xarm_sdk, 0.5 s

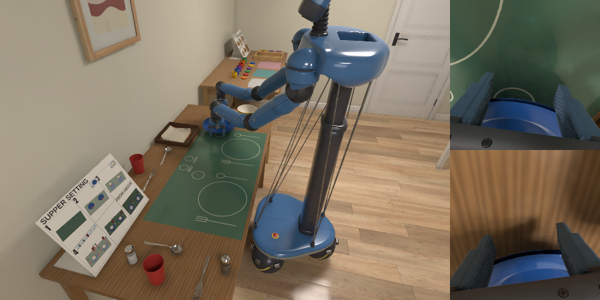R 602 -406 807, -5 19 -98, -98 -18 1, 76. L 558 -159 804, 3 -19 -98, 98 18 0, 76. Base. Camera 107 1314 1719, 22 -80 -56, -97 -26 -1
right.set_servo_cartesian([601.7, -405.5, 806.6, 179.4, 11.5, -79.8])
right.set_gripper_position(690)
left.set_servo_cartesian([558.0, -158.6, 804.2, -179.9, 11.0, 100.3])
left.set_gripper_position(683)
base.move(0.0, 0.0, 0.0)

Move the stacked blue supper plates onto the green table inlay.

right.set_servo_cartesian([600.3, -400.1, 807.4, 179.5, 12.4, -79.7])
right.set_gripper_position(689)
left.set_servo_cartesian([558.7, -165.9, 809.1, -180.1, 12.1, 100.2])
left.set_gripper_position(682)
base.move(-2.7, 4.4, 0.0)
